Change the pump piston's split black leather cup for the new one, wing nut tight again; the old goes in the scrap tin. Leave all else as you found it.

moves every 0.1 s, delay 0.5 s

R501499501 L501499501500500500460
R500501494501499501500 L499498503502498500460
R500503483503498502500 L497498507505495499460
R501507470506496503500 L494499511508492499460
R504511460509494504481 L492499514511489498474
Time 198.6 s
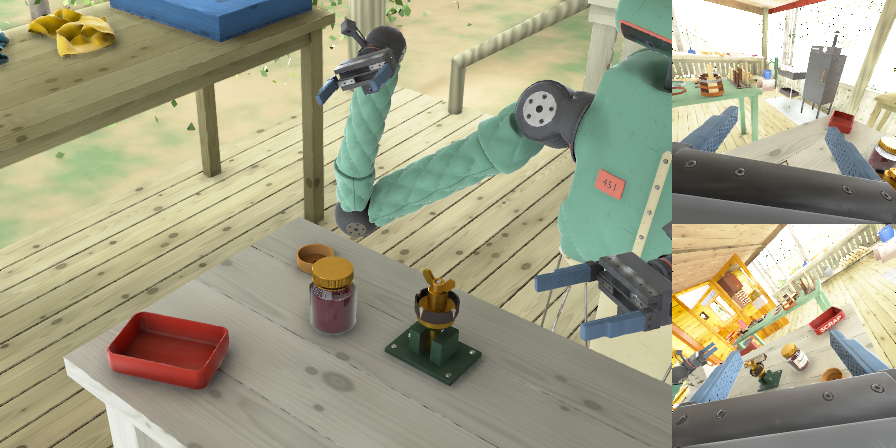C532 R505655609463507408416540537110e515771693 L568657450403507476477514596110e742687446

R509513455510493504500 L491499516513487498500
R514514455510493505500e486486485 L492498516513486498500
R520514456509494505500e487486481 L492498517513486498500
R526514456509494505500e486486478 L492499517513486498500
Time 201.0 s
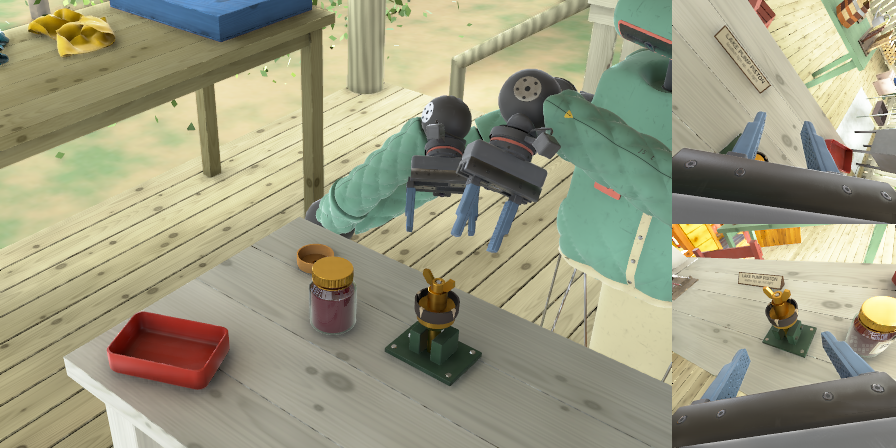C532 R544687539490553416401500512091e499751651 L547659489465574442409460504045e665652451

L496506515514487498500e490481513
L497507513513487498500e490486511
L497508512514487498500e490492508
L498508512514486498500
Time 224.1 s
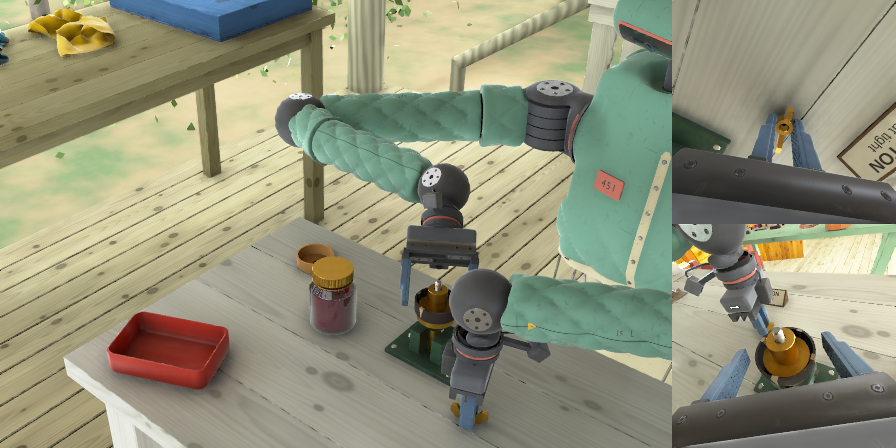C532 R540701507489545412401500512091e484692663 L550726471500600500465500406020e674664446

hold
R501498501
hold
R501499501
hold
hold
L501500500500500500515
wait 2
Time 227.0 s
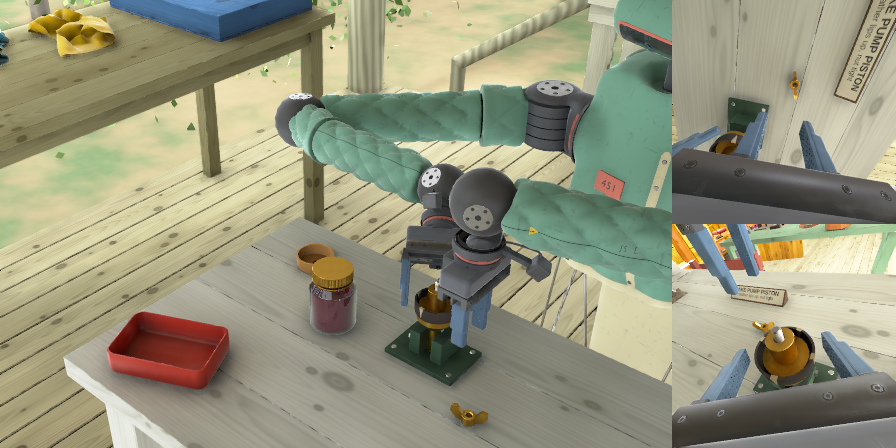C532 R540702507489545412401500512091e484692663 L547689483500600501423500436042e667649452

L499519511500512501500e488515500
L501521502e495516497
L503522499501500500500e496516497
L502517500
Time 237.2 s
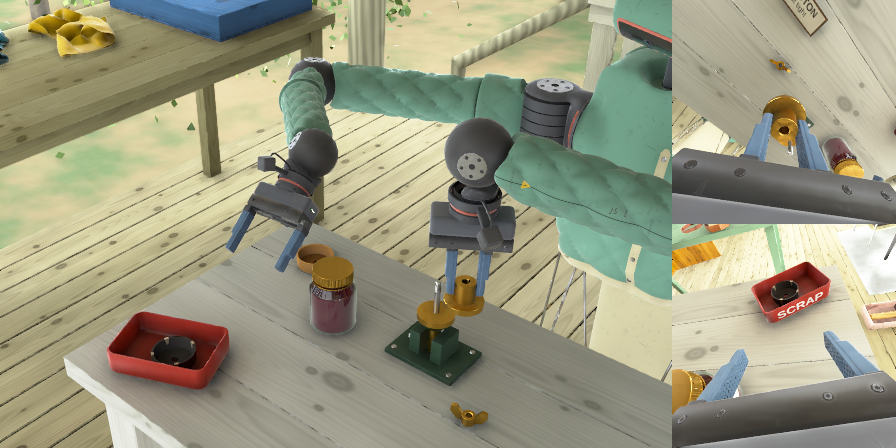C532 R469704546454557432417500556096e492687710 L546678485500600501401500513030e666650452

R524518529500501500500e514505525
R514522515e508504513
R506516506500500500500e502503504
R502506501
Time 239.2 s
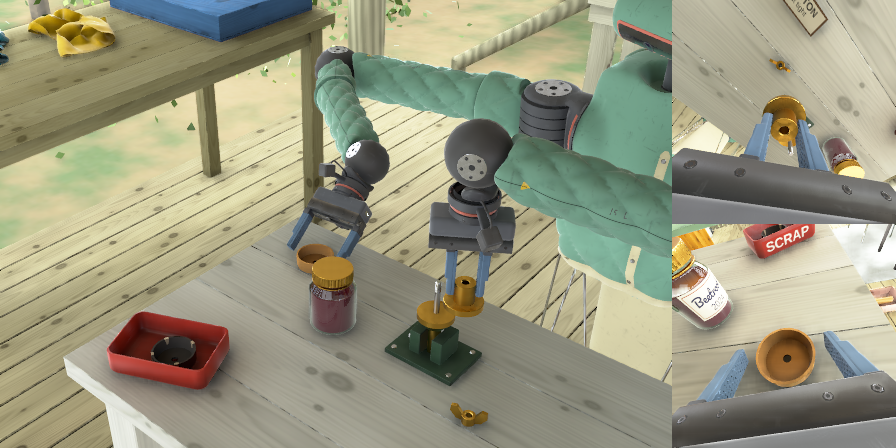C532 R490723571452556432418500557096e504692734 L546678485500600501401500513030e666650452

hold
hold
hold
hold
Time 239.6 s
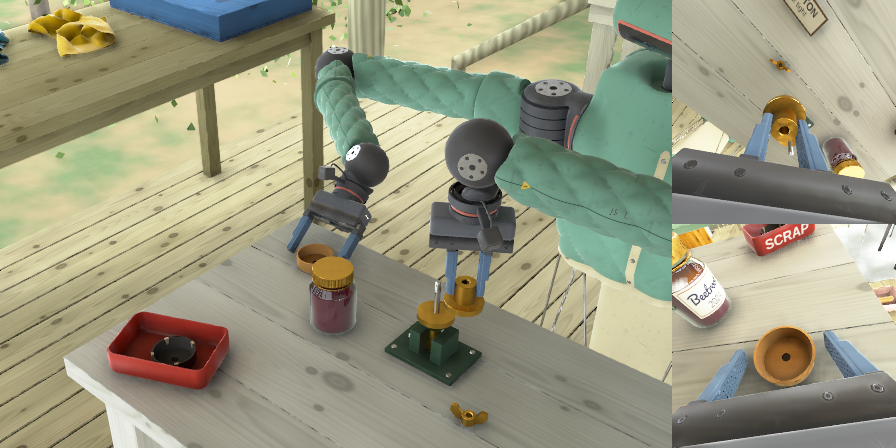C532 R490724571452556432418500557096e504692734 L546678485500600501401500513030e666650452

hold
hold
R502486500500499500500
R503472499500497500500
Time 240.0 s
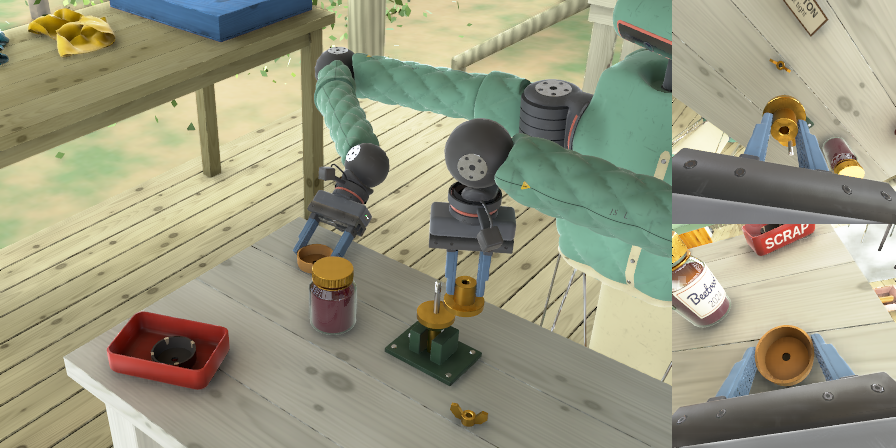C532 R490724571452556432418500557065e504692734 L546678485500600501401500513030e666650452

R505459496500495500500
R507452493500493500500
R512452486500492500500e491488485 Le493503501
R518454479500492500500
R524460471500492501500
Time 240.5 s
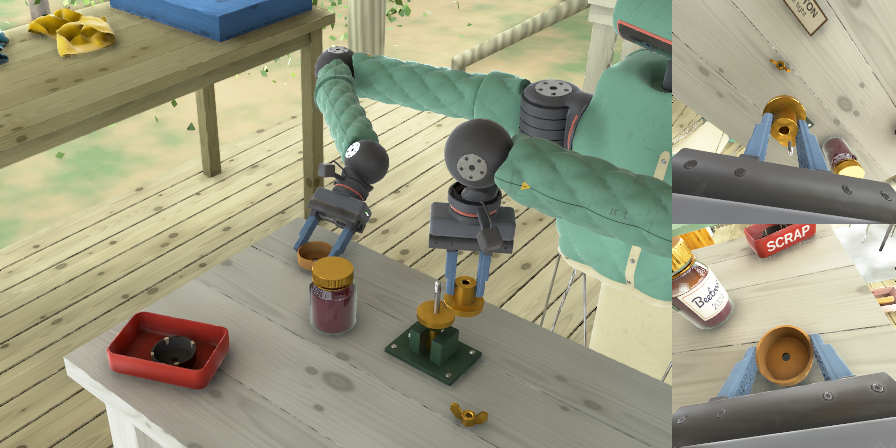C532 R490719571454556431417500556065e504691735 L546678485500600501401500513030e666650452

R528468466500492501500
R531477462500492500500e479492455
R534482459499493500500e480489451
R534486459499493500500
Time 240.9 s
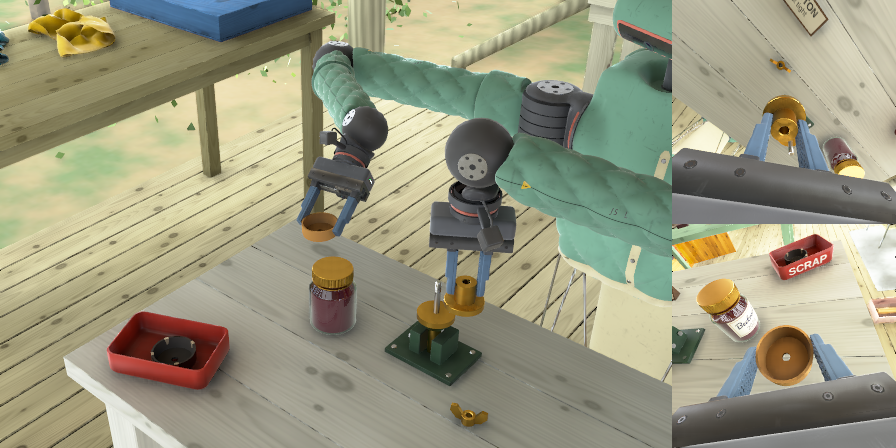C532 R494699566462556427411500546065e501686730 L546677485500600500401500513030e666650451

R534488459500493500500
R534488458500493500500
R534488458500493500500e488491445
R535488458499493500500e491490445
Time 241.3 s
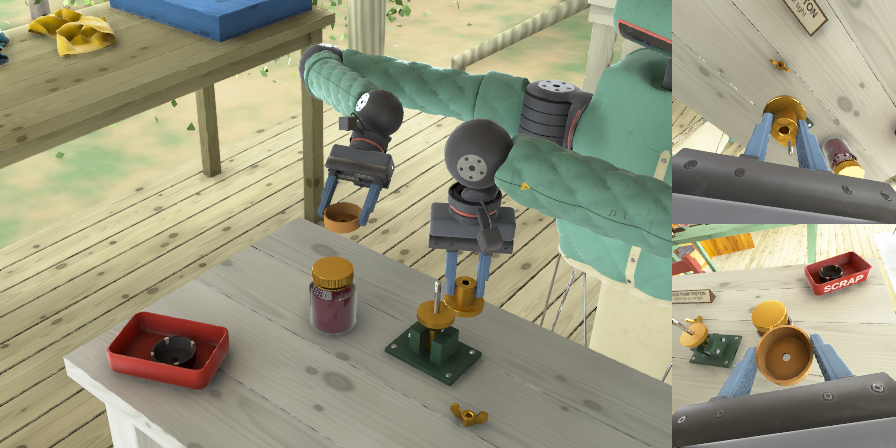C532 R507689550470556423407500536065e493682712 L546677485500600501401500513030e666650451

R535488459499494500500
R535489460500494500500
R533490459500494501500e497493445
R529497465500495501500
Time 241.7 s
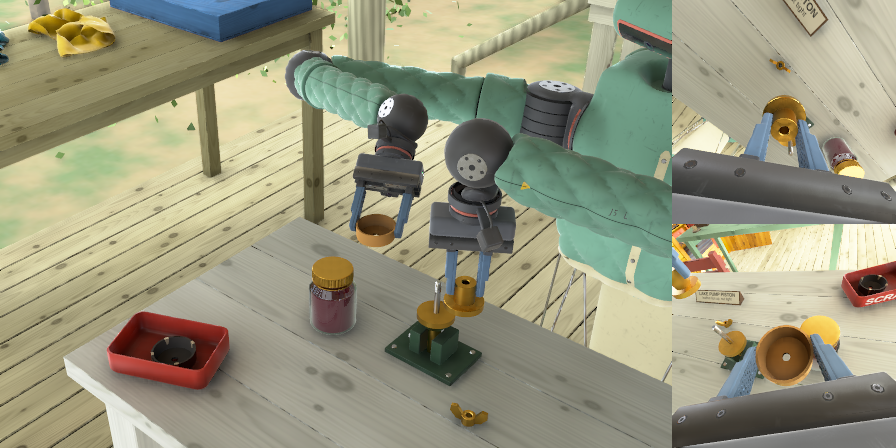C532 R520685532478556420404500526065e487678690 L546678485500600501401500513030e666650452

R523504473499495500500
R514511486
R505512496
R501508501
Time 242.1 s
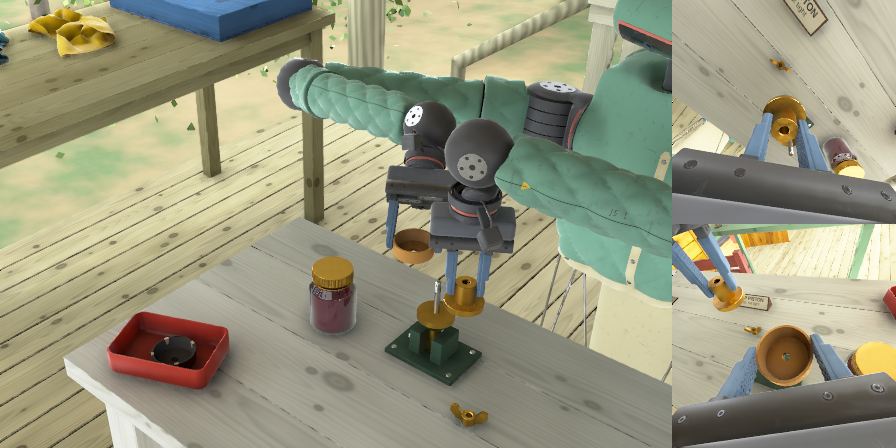C532 R534681514486556419402500518065e485674668 L546678485500600501401500513030e666650452

R501504501
hold
hold
hold
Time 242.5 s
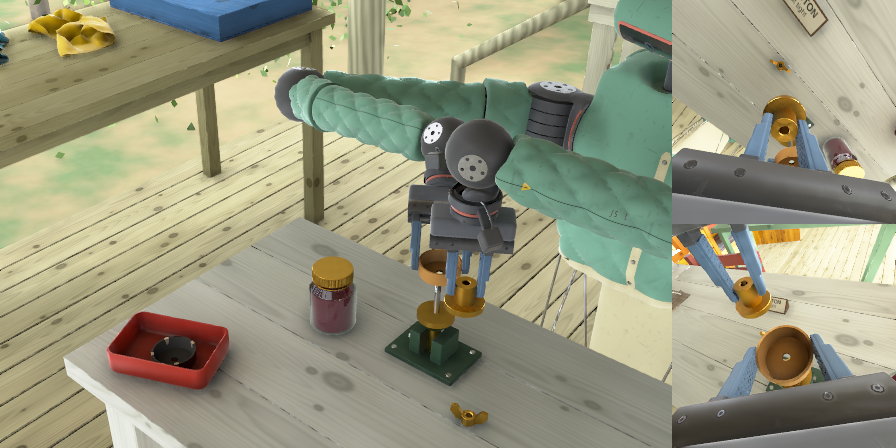C532 R540685506489556418401500513065e485676659 L546678484500600501401500513030e666650452

hold
hold
hold
R501498501
hold
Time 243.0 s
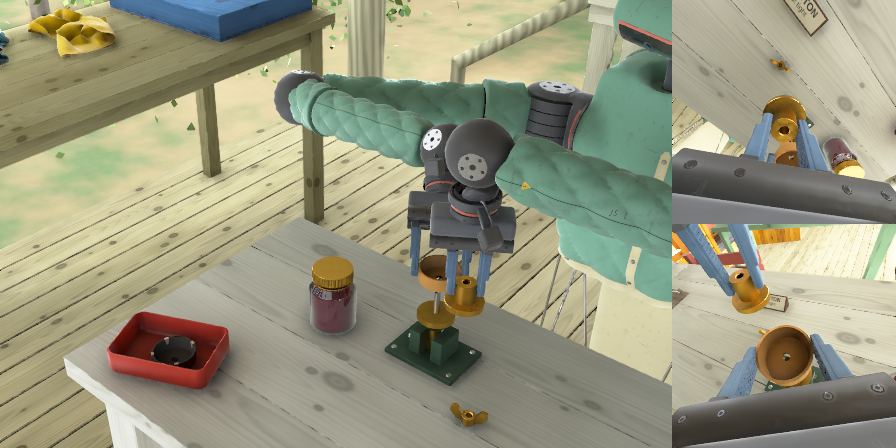C532 R540686506489555417401500513065e485677659 L546678484500600501401500513030e666650452

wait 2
R502499501
R502501501
R502503501
R502504500
R501503500
hold
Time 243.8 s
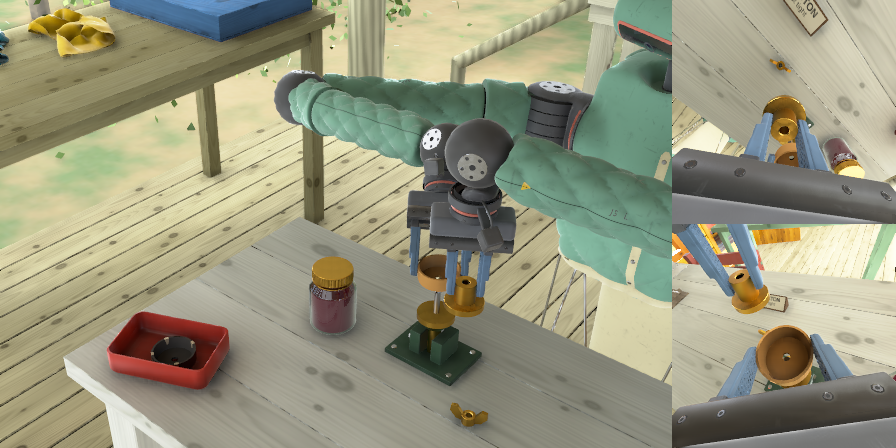C532 R540686507489555417401500513065e485677659 L546678485500600501401500513030e666650452

hold
hold
R502506501e500504498
R502515501e499509500
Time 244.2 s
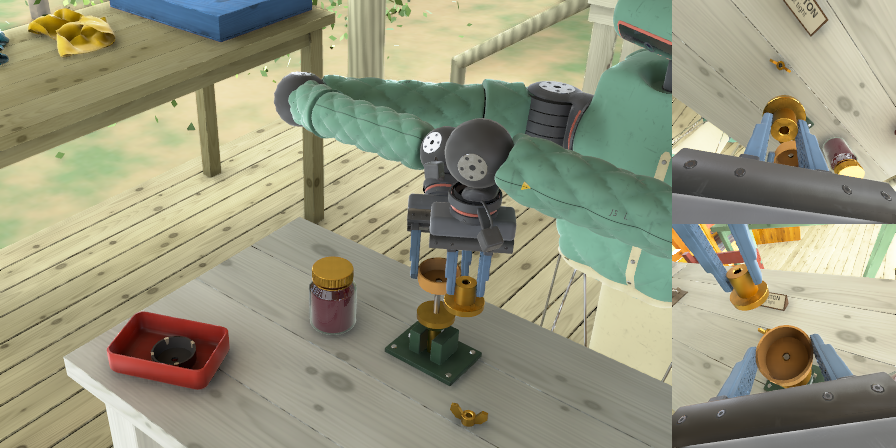C532 R540688507489555417401500513065e484678659 L546678485500600501401500513030e666650452

R502520500
R501519500
R501524499501499500497
R501517500
R502511501501500500500
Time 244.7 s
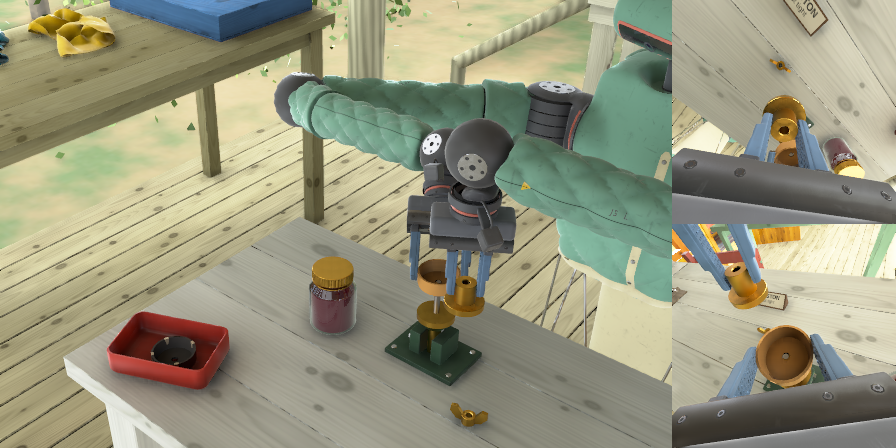C532 R540691507489556418401500513065e484679660 L546678485500600501401500513030e666650452

R502507501500500500524
R502503500500500500500
hold
hold
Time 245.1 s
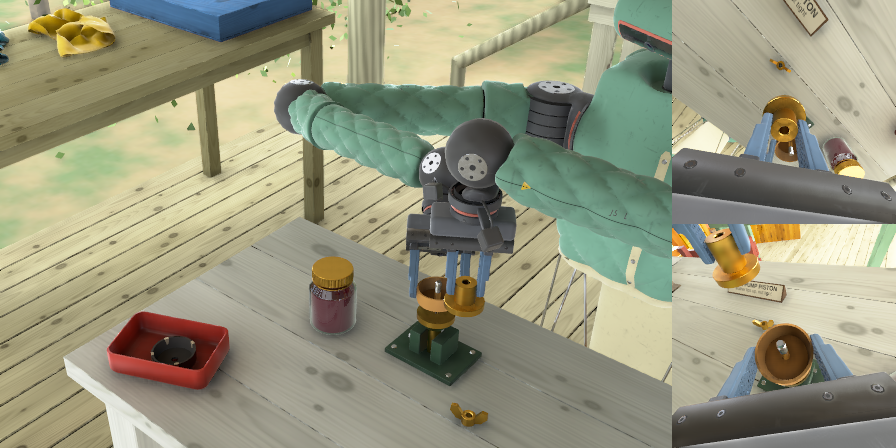C532 R540700507490555417401500513064e484685660 L546678484500600501401500513030e666650452

R502498502 L501498502
R503493512e500497508 L498498513
R504487525e500492521 L495497525
R506480539 L492497539e477496509
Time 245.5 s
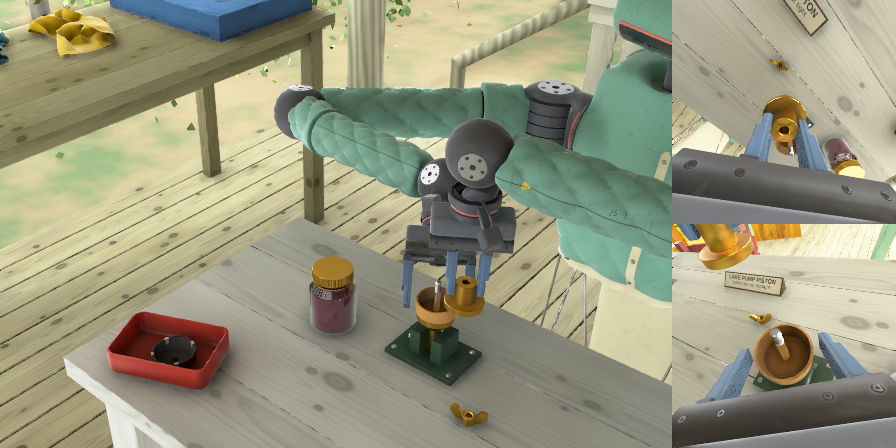C532 R540703507490556418401500513088e484686660 L546678485500600501401500513030e666650452

R506477546 L491499547e473497511
R507475548 L491504545e473500510
R507476547 L492510537e476504508
R506480536 L496512519
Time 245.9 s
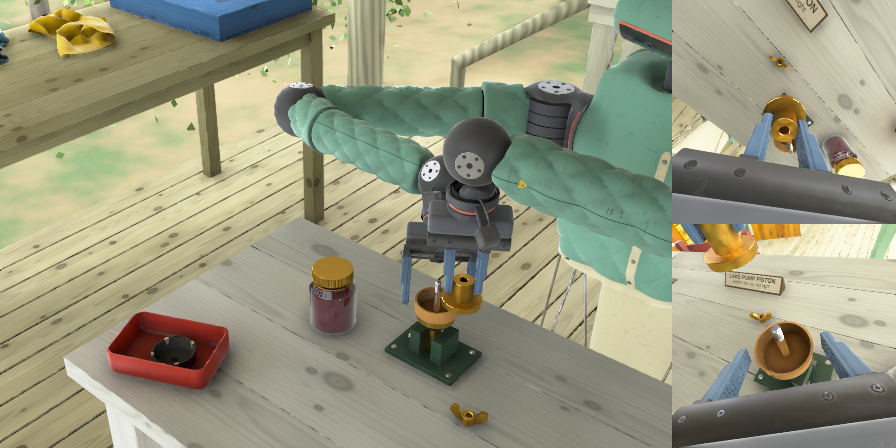C532 R541700512489556418401500513088e484684665 L545678489500600501401500513030e663649453

R506486525 L501513505
R504492512 L503509497
L502503498
hold
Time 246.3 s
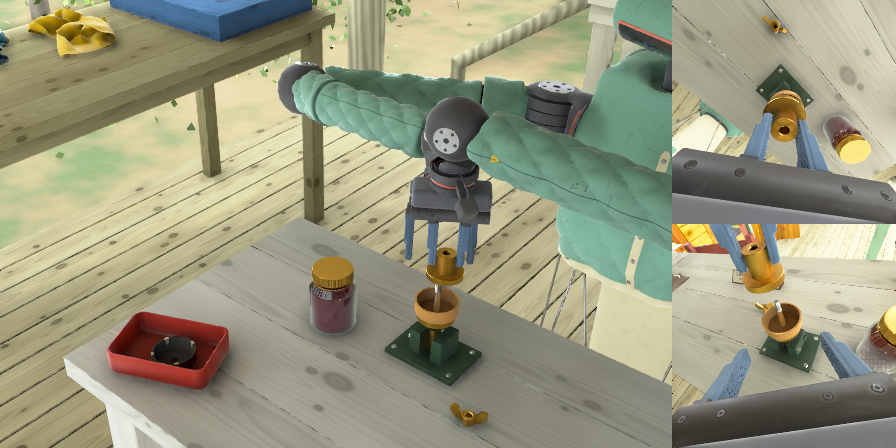C532 R543691532489555417401500513088e486679684 L541680508500600500401500513030e655647456

hold
hold
hold
hold
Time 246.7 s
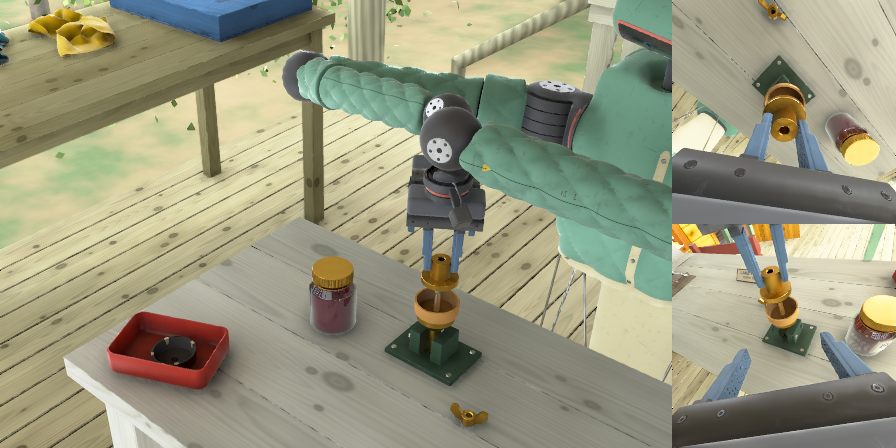C532 R544687538490556418401500513088e487677690 L541685508500600501401500513030e654649456

hold
R502499499 L502498499
R503499499
hold
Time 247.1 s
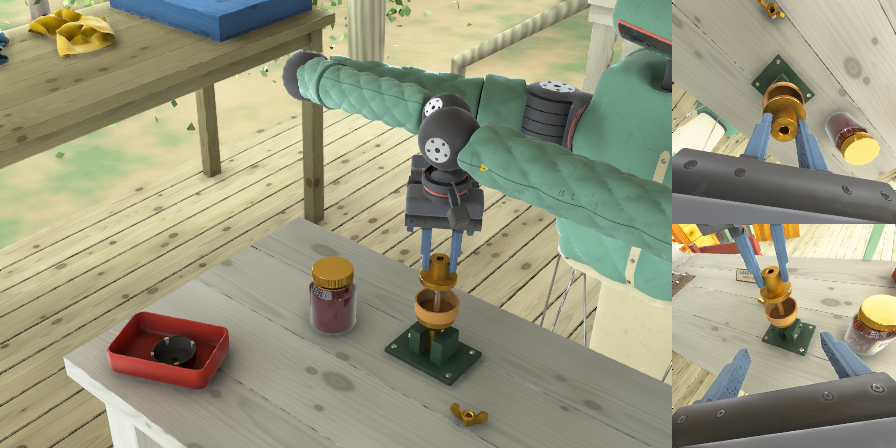C532 R544687539489556418401500513088e487677690 L540685509500600500401500513030e654649456

hold
hold
L503498501
L503499501
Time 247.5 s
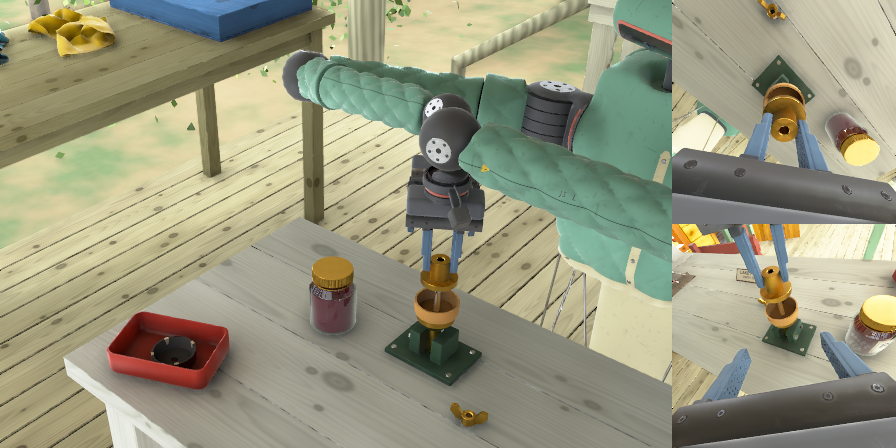C532 R544687538490556418401500513088e487677690 L540685509500600501401500513030e654649456

L502501501
L501503500
L501502500
L502500500
hold
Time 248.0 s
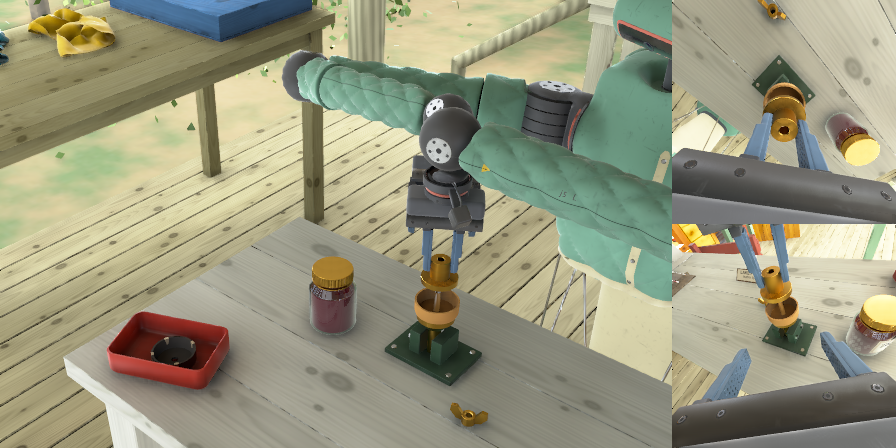C532 R544687538490556418401500513088e487677690 L541685509500600501401500513030e654649456

R502498500
hold
hold
L501498501
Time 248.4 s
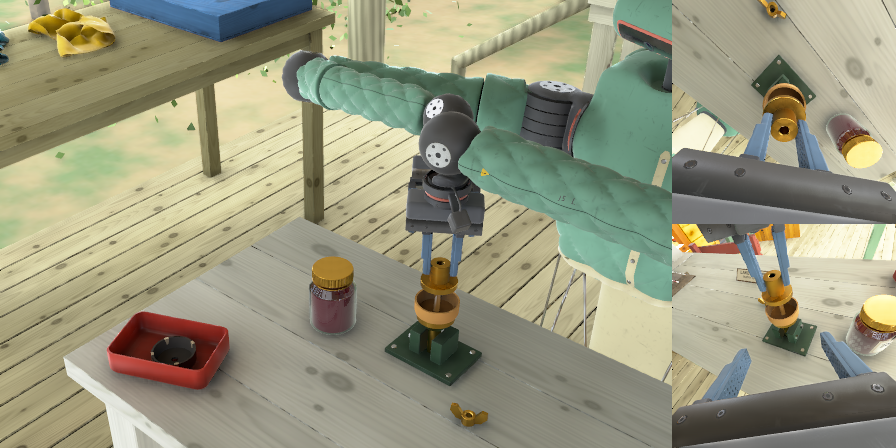C532 R544687538490556418401500513088e487677690 L541686509500600501401500513030e654650456

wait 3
L502505500
L502512500
L502516500
L501516500e496509499
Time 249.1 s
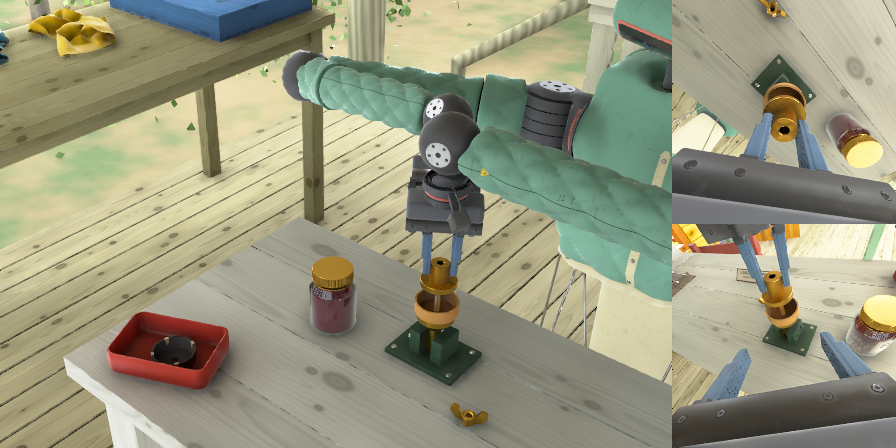C532 R544687538490556418401500513088e487677690 L540686509500600501401500513030e654650456

L501521500
L501527500
L501527500
R501498499 L502510500500500499512
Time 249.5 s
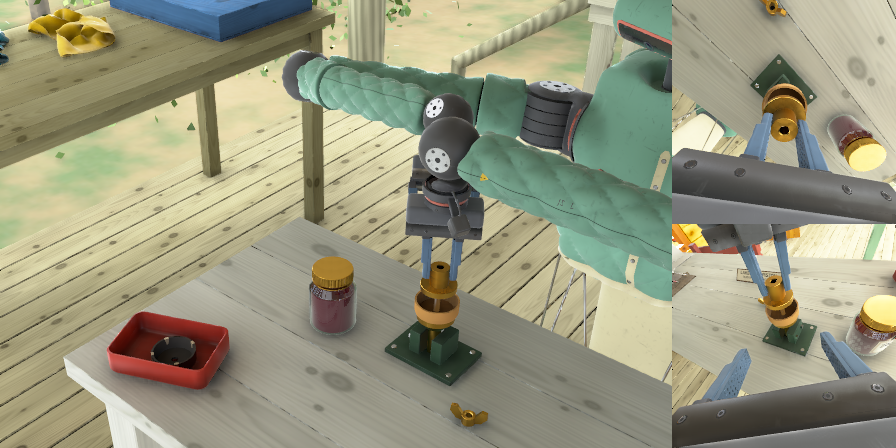C532 R544687538490556418401500513088e487677690 L541690509500600501401500513030e654653455

L503500501
hold
L502499501
L501497500
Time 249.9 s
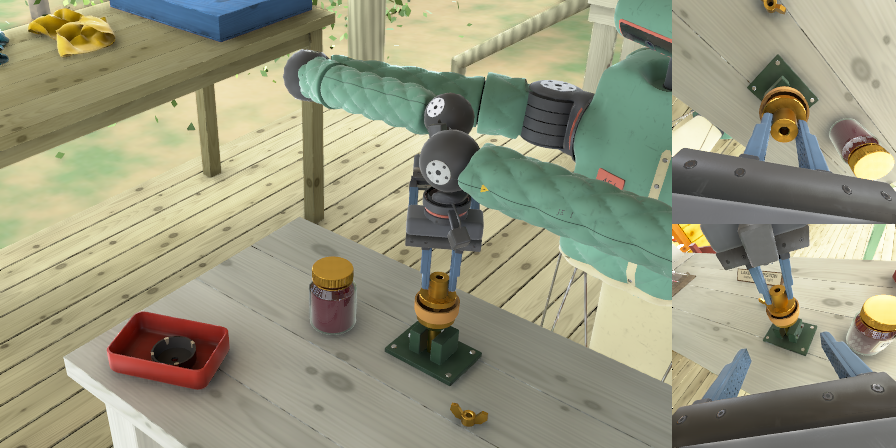C532 R544688538490556418401500513088e487678689 L540698509500600500401500513030e654656454

L501488500
L501476500500499500500
L502470500500493501500e498486505
L503469496500485500500
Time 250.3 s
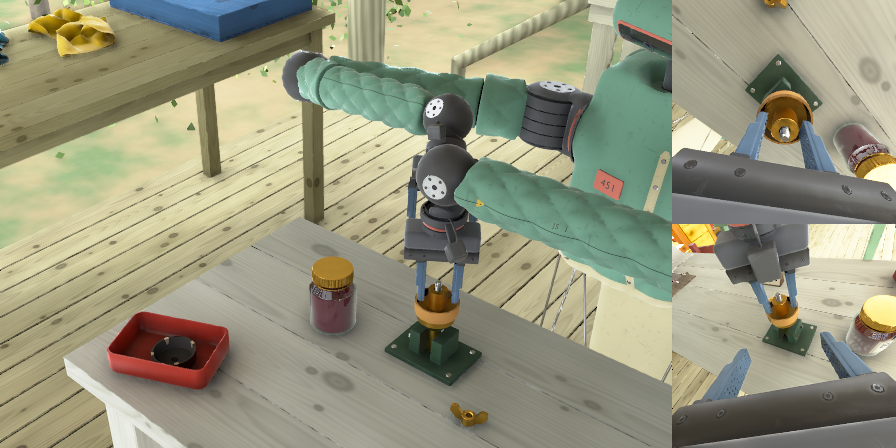C532 R544687539489556418401500513088e487677690 L541699509500600500401500513042e654656454

L507477482500473500500
L510488466500464500500e515494496
L513498454500457500500e521498493
L513504451500454500500e521500493
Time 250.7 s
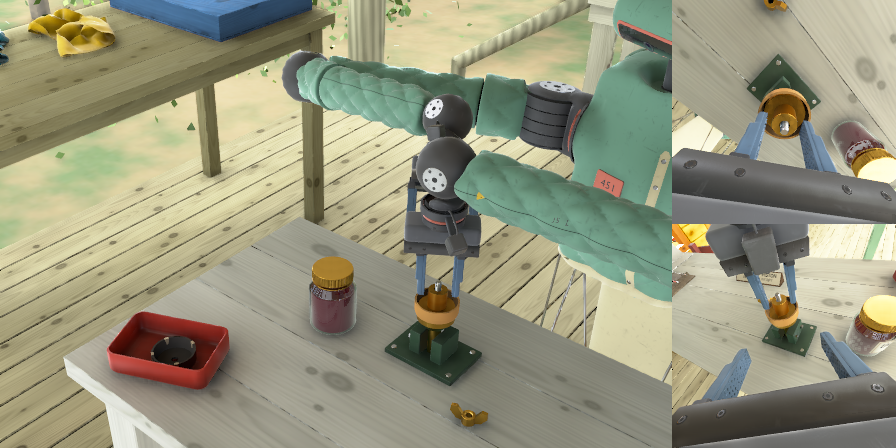C532 R544687538490556418401500513088e487677690 L540693509500600500401500511042e654652455

L513514452500455500500e520506492
L512518457499459500500e517509492
L511527463499462500500e513513492
L509535470500466500500e510517492
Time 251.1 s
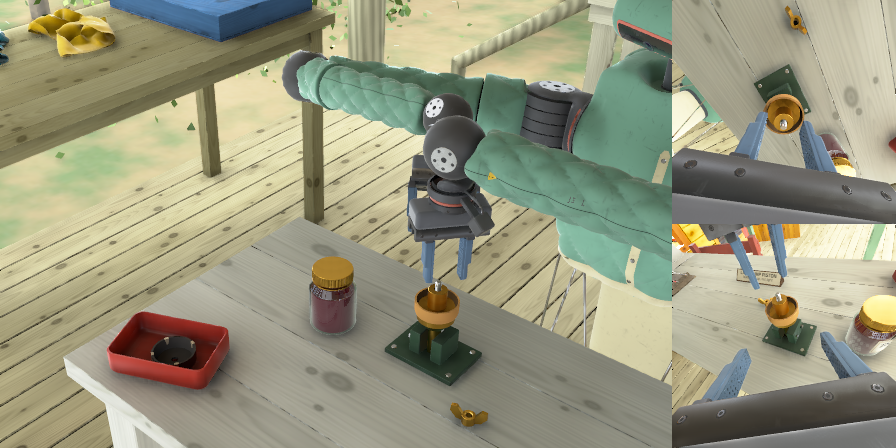C532 R544687538490556418401500513088e487677689 L543685500500600500405500469042e662647454

L507543479500479500500e504520493
L505545487
L504541493
L502531497
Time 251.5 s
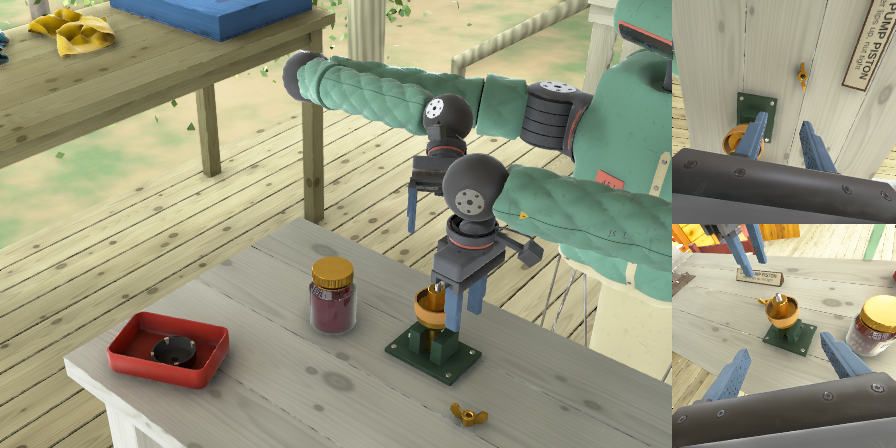C532 R544687538489556418401500513088e487678690 L548692480500600500443500418042e671650450

L501518500
L502506501
hold
hold
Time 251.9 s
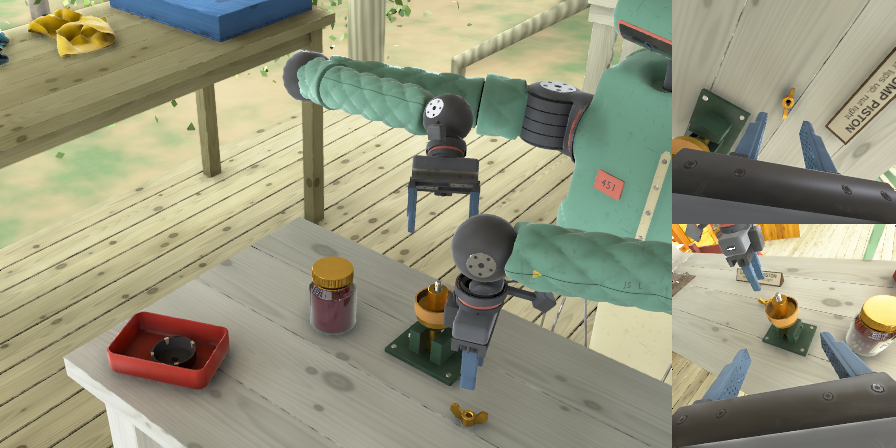C532 R544687538490556418401500513088e487678690 L550711472501600500465501406042e674658447

hold
L501499500
hold
hold
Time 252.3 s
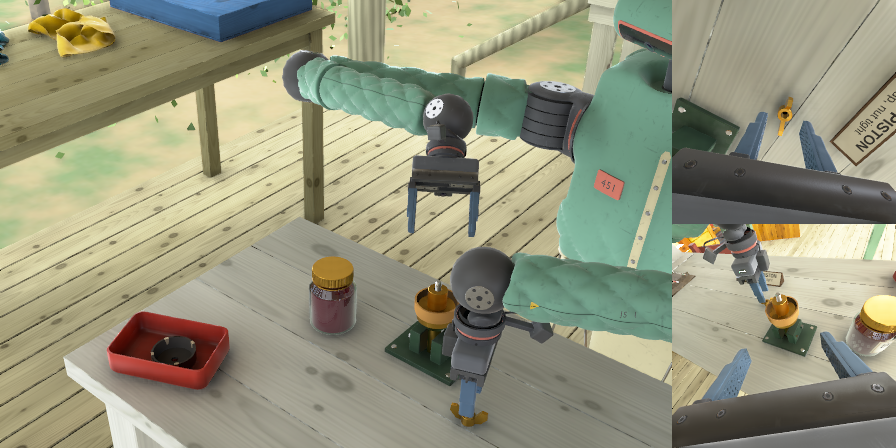C532 R544687538490556418401500513088e487678690 L550718471500600500465500406042e674660446

L501507499500502500500e494506500
L501516499500504500500e495510499
L501521499e494512499
L501517499500501501500e494511499
L502511500
L502504500
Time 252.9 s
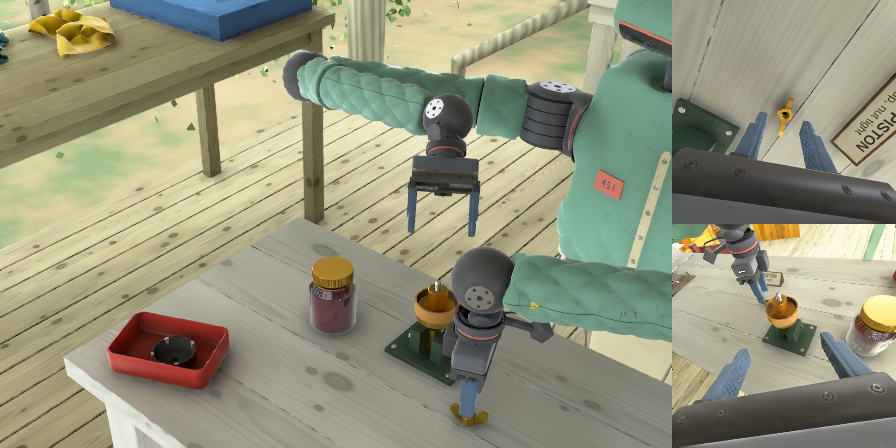C532 R544687538490556418401500513088e487678690 L550718471500600500464500407042e674661446

hold
hold
L501498500500500500460
L501499500500500500460
